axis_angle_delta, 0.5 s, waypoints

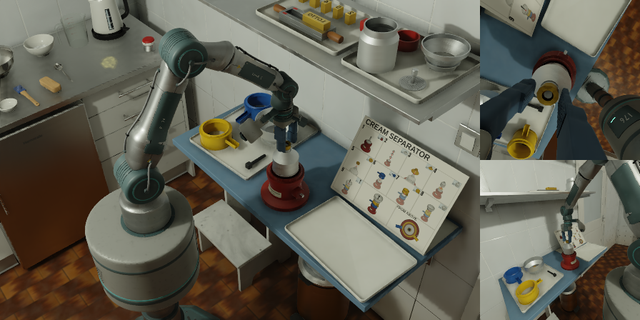R 531 3 243, 0 0 -100, -94 -34 0, 43. Base. Camera -201 -1200 1449, 32 67 -67, 89 -46 -4

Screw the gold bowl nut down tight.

position: 1.3 -1.0 0.0; rotation: -0.01 0.00 1.00 51.2; gripper: 2.4
base: 0.0 0.0 0.0
